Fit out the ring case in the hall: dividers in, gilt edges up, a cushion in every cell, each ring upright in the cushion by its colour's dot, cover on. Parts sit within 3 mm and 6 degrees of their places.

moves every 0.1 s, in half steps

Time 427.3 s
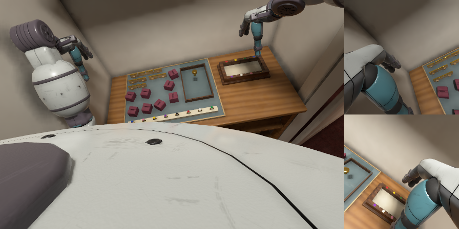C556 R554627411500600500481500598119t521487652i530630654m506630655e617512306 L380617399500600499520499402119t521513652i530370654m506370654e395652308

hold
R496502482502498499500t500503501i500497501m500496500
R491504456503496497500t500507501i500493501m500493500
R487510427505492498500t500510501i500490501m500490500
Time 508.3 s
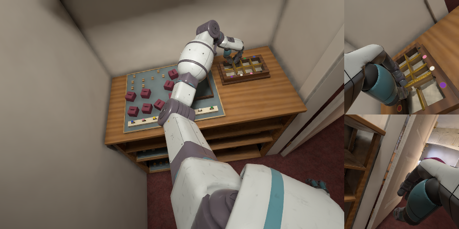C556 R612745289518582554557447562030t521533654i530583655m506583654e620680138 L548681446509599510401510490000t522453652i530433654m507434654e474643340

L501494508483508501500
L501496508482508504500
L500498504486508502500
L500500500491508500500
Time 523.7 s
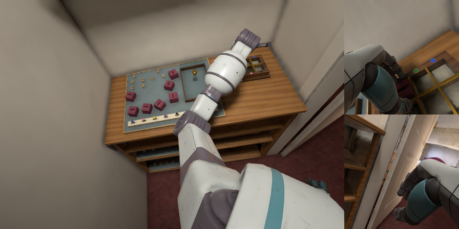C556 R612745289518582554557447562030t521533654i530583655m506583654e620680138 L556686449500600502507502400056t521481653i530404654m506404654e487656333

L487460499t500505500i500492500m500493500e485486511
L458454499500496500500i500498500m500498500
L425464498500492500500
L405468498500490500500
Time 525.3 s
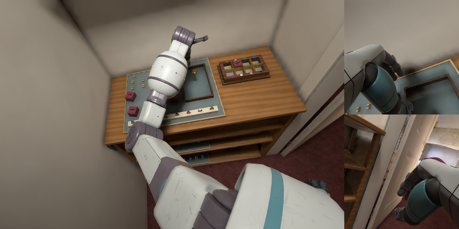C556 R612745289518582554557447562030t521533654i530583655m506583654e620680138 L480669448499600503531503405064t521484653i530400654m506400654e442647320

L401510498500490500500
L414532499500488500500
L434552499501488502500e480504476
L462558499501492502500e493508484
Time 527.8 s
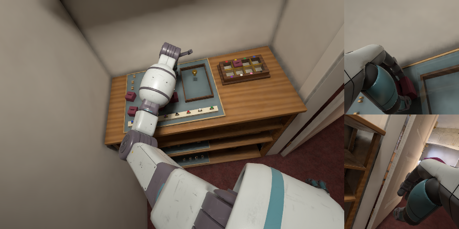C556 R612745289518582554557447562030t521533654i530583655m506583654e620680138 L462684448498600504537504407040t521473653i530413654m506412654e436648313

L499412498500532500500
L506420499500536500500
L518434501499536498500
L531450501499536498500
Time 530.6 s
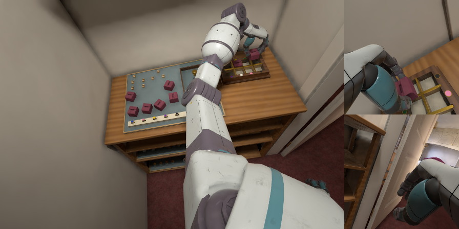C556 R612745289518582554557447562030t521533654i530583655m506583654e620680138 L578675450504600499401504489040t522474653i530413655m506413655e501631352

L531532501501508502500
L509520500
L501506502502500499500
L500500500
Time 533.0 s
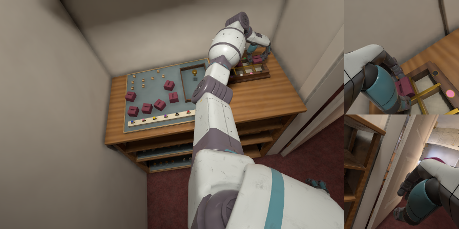C556 R612745289518582554557447562030t521533654i530583655m506583654e620680138 L582687449505600498400505494040t522474653i530413655m506413654e508631351

Lt500501500i500499500m500499500
hold
Li500499500m500499500
Lt500501500i500499500m500498500
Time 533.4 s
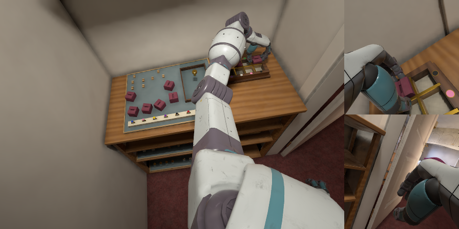C556 R612745289518582554557447562030t521533654i530583655m506583654e620680138 L582687449505600498400505494044t522476653i530412655m506412654e508631351

Lt500503500i500497500m500496500
L500498500t500506500i500491500m500491500
L496480500t500509500i500486500m500487500
L488458497500496500500t500506500i500490500
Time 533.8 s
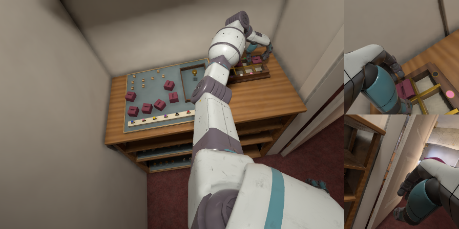C556 R612745289518582554557447562030t521533654i530583655m506583654e620680138 L581684449505600498400505493062t522483653i530401655m506401654e507631351

L460446485500484500500t500502500i500496500m500497500
L432450471498472501500i500501500
L415452466500466500500
L414452464499464498500
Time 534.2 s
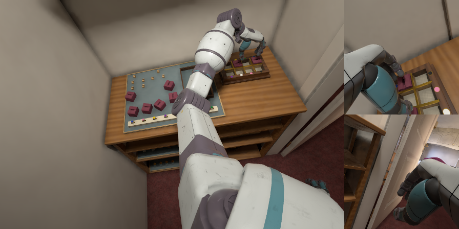C556 R611745289518582554557447562030t521533654i530583655m506583654e620680138 L567673444504600500404504473063t522484653i530400655m506400654e488639346

L417460465497462499500
L420464468497462499500
L415470466498464501500e398510458
L409476464498464501500e396504454
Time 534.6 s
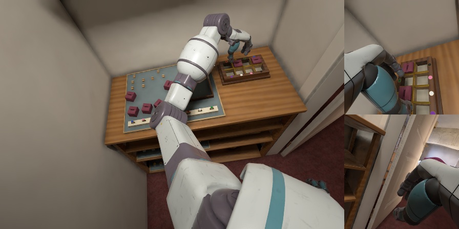C556 R612745289517582554557447562030t521533654i530583655m506583654e620680138 L549666437504600501415504448063t522484653i530400655m506400654e466643337

L404482462498464501500
L401486461498466501500
L401490461498466501500
L401494461498466501500
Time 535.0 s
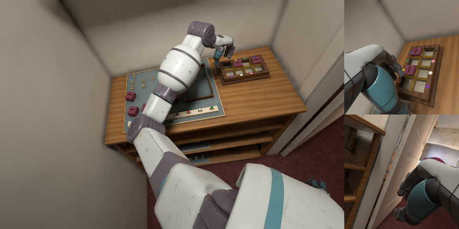C556 R612745289517582554557447562030t521533654i530583655m506583654e620680138 L528663429504600502432504427063t522484653i530400655m506400654e445643326

L400498461498466501500
L400502461498466501500e424496433
L401504461498466501500e432498432
L401506461498466501500e439500431
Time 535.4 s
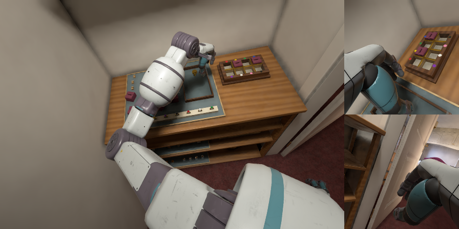C556 R612745289517582554557447562030t521533654i530583655m506583654e620680138 L507663420504600503452504412063t522484653i530400655m506400654e428642311

L401510461499464503500e449504431
L404516462499464503500e462514429
L407522463499464503500
L410532466497462503500
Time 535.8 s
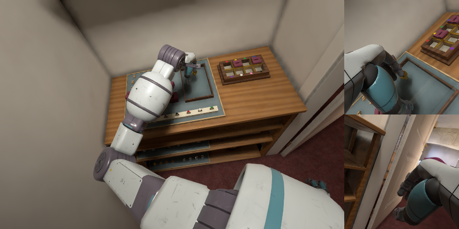C556 R612745289517582554557447562030t521533654i530583655m506583654e621680138 L487666412503600504477504403063t522484653i530400655m506400654e419645295

L413540467497462503500
L416546469499464503500
L421554470499464503500
L429556473499466503500
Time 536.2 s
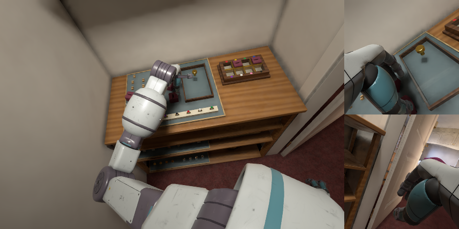C556 R612745289518582554557447562030t521533654i530583655m506583654e620680138 L469675406501600504504504400063t522484653i530400655m506400654e417652281

L446550478499474503500
L465538485499484503500
L482522493
L495508498498498501500
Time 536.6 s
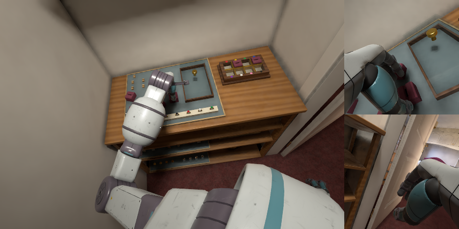C556 R612745289518582554557447562030t521533654i530583655m506583654e620680138 L462682403500600504514504401063t522484653i530400655m506400654e419656274

L500502500
hold
hold
hold
L501516502501502502500t500497500i500503500m500503500
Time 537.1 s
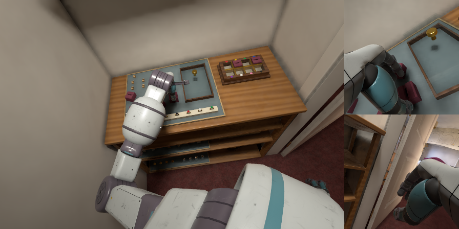C556 R612745289518582554557447562030t521533654i530583655m506583654e620680138 L462682403500600503514503401063t522484653i530400655m506400654e419656274

L501530502501504502500t500495500i500505500m500505500
L502536499i500505500
L500530500t500496500i500505500m500505500
L500520500t500496500i500505500m500505500
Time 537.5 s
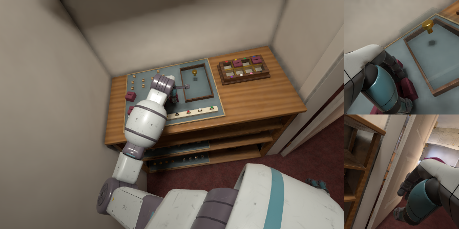C556 R612745289518582554557447562030t521533654i530583655m506583654e620680138 L463689403499600503512503401052t522478653i530407655m506406654e420658272

Lt500496500i500505500m500505500
Lt500496500i500505500m500505500
Lt500496500i500505500m500504500
Lt500496500i500505500m500504500
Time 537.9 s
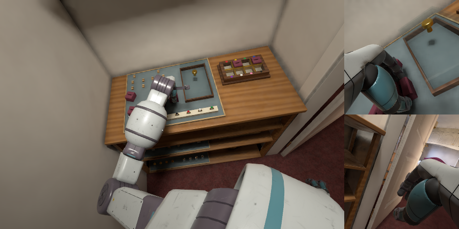C556 R612745289518582554557447562030t521533654i530583655m506583654e620680138 L463689403499600503512504401043t522475654i530412655m506412654e420658272

Lt500499500i500501500m500499500
Lt500493499i500504499m500501500
L500496500500502500500t501486497i500508498m500503499
L499472498500506500500t501482496i500511497m500506498
L500444500500512500500
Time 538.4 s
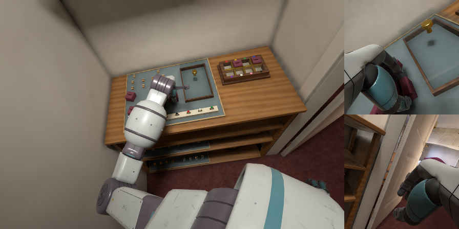C556 R612745289518582554557447562030t521533654i530583655m506583654e620680138 L463687403499600504510504401040t522473653i530413654m506412654e419657272

L503418501500522500500t501482496i499513497m500507498
L508406503500532500500
L527416507500538500500
L552438514499538498500
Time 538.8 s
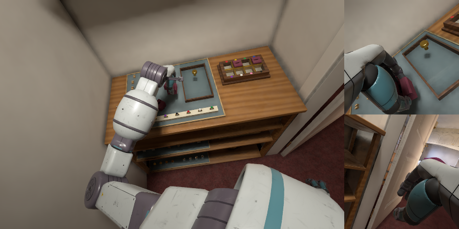C556 R612745289518582554557447562030t521533654i530583655m506583654e620680138 L465669404500600504489504401040t521473653i529413654m505412654e413648277

L578464522499536498500
L595484528499536498500
L605496530499536498500
L607498529499536498500
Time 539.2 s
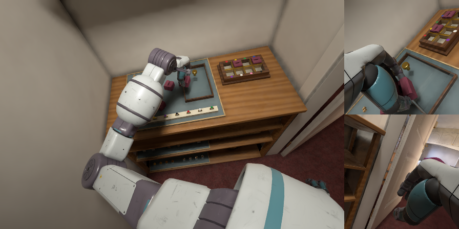C556 R612745289518582554557447562030t521533654i530583655m506583654e620680138 L484664409501600503464503407040t521473653i529413654m505412654e413640291

L605498530499534498500
L607500529501534497500
L608500531501536497500
L608500531501536497500
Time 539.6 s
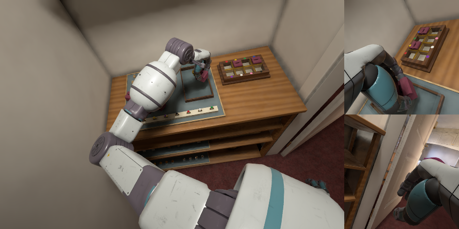C556 R612745289518582554557447562030t521533654i530583655m506583654e620680138 L506665415501600502441503419040t521473653i529413654m505412654e420636307

L608498531501534497500
L608500531501534497500
L608498531501536497500
L608500531501536497500
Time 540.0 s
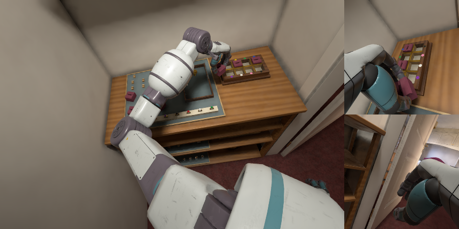C556 R612745289518582554557447562030t521533654i530583655m506583654e620680138 L529664421502600501423503437040t521473653i529413654m505412654e436638322

L607502529501534497500
L607506529501534497500
L605514530502534499500
L603520529502534499500
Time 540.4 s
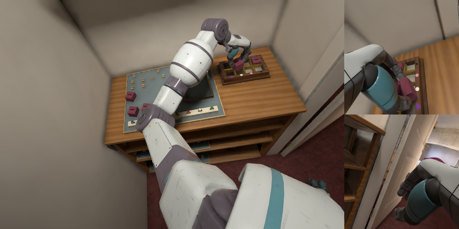C556 R612745289518582554557447562030t521533654i530583655m506583654e620680138 L552666428504600501409504459040t521473653i529413654m505412654e457641335

L603526529500534500500
L602530527500534500500
L599530526502534499500
L590530526502530499500
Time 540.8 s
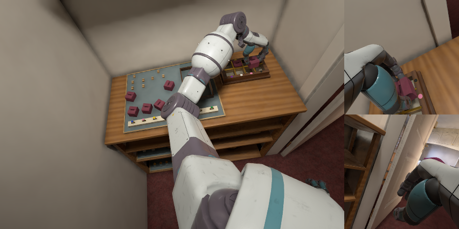C556 R612745289518582554557447562030t521533654i530583655m506583654e620680138 L573673433504600499401504483040t521473653i529413654m505412654e481640344

L565528519502520499500
L535528511
L511518504502502499500
hold
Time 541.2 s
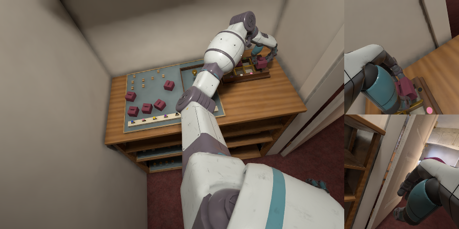C556 R612745289518582554557447562030t521533654i530583655m506583654e620680138 L583678436504600499400504493040t521473653i529413654m505412654e493638347

L500498500
hold
hold
hold
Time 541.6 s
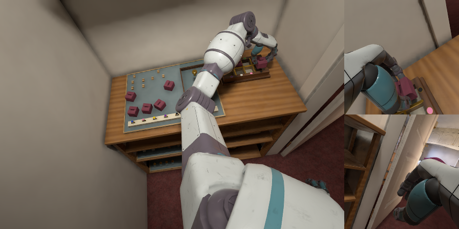C556 R612745289518582554557447562030t521533654i530583655m506583654e620680138 L583678436504600499400504493040t521473653i529413654m505412654e493638347

L497502499
L497506499
L499508498
L500510500
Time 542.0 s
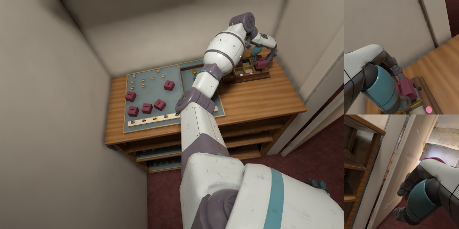C556 R612745289518582554557447562030t521533654i530583655m506583654e620680138 L582679436504600499400504493040t521473653i529413654m505412654e492639347

L500512500
L500512500
L500510500
L500510500
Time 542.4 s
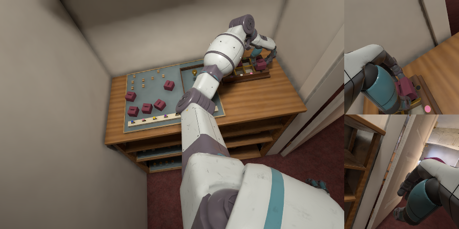C556 R612745289518582554557447562030t521533654i530583655m506583654e620680138 L582681436504600499400504493040t521473653i529413654m505412654e493640346

L500512500
L500512500
L500510500
L500510500
